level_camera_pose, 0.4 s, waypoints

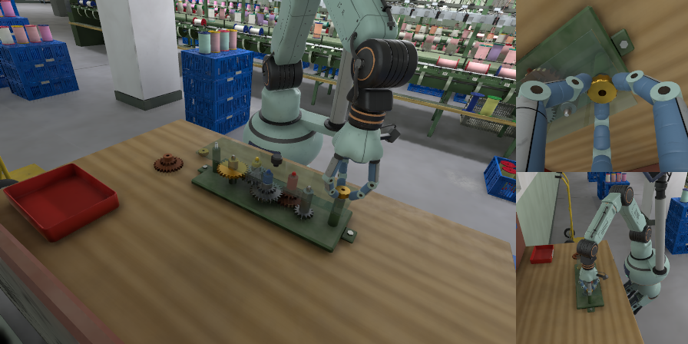R 205 332 454, 0 100 -1, -9 -1 -100, 25, tips 0 -20 146, 18 10 146, -18 10 146. Base. Camera 446, 4 55 83, 100 -8 0
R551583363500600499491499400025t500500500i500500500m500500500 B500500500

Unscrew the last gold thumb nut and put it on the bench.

R551583363500600500573500431010t500520489i475485484m527485483
